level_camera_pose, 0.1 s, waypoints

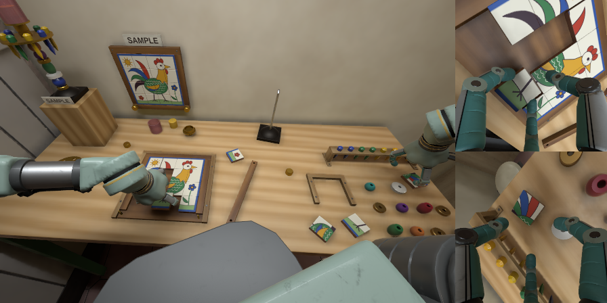R 627 499 380, 38 92 11, -89 40 -24, 77, tips 0 -46 147, 40 23 146, -41 23 147. L -204 518 299, 2 94 34, 5 -34 94, 54, tips 0 33 147, 32 -17 147, -32 -17 147. Base. Head -21 47. Camera 570, 0 73 68, 100 0 0
R657625345538592511411540476077t500500500i500500500m500500500 L449629325502594534505466594054t500500500i500500500m500500500 B500500500 E500500

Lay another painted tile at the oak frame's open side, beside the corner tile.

R672629346540591509411541480076t500501500m499500500 L449630325502594534505466594040i464505487m535506487 E502500
